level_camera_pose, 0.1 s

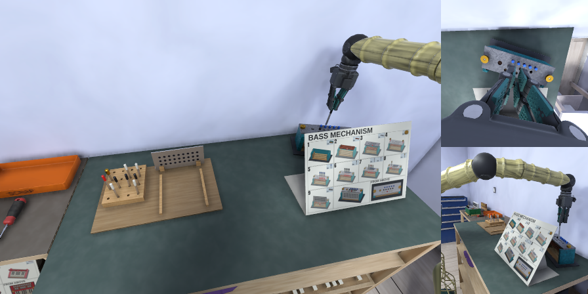R 488 456 812, -3 100 -2, 99 2 -13, 9. Base. Head -5 41. Camera 693, 0 65 76, 100 0 0
R622614453497600498599502487009 B500500500 E500500

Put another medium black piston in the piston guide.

R622617453497600497599502486008
